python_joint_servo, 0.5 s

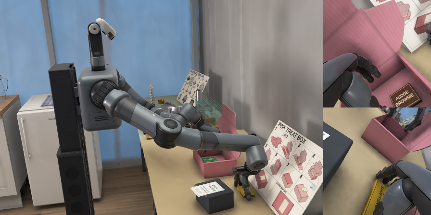R joints 47 47 -46 50 107 -76 -94, 604 -325 795, 1 1 -100, 0 100 1, 96, tips 16 -13 122, 29 105 124, 6 107 125, -18 107 121. L joints 39 14 -61 96 4 -85 70, 551 -72 889, 5 0 -100, -100 2 -5, 64, tips 17 -5 124, 27 -85 125, 6 -86 125, -16 -86 121. Torso joints 682. Base. Camera 122 -1598 1562, 12 95 -28, 99 -14 -6
right.servo_j([0.819, 0.821, -0.805, 0.875, 1.867, -1.320, -1.633])
right.gripper.move(0.096)
right.move_thumb(0.016, -0.013, 0.122)
right.move_index(0.029, 0.105, 0.124)
right.move_middle(0.006, 0.107, 0.125)
right.move_ring(-0.018, 0.107, 0.121)
left.servo_j([0.678, 0.253, -1.057, 1.679, 0.061, -1.492, 1.227])
left.gripper.move(0.064)
left.move_thumb(0.017, -0.005, 0.124)
left.move_index(0.027, -0.085, 0.125)
left.move_middle(0.006, -0.086, 0.125)
left.move_ring(-0.016, -0.086, 0.121)
torso.move(0.682)
base.move(0.000, 0.000, 0.000)

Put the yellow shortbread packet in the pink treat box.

right.servo_j([0.818, 0.824, -0.805, 0.882, 1.867, -1.319, -1.628])
right.move_thumb(0.017, -0.013, 0.122)
left.servo_j([0.524, 0.490, -0.896, 1.992, 0.083, -1.629, 1.213])
left.gripper.move(0.062)
left.move_thumb(0.017, -0.007, 0.124)
torso.move(0.681)
base.move(0.000, 0.000, 0.001)
